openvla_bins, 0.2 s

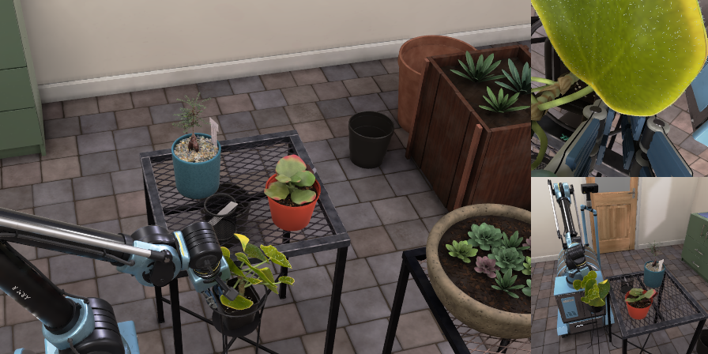R -118 278 1781, 7 53 84, -88 43 -20, 14. Camera 2165, 3 -75 -66

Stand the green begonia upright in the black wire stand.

121 115 105 134 136 118 41
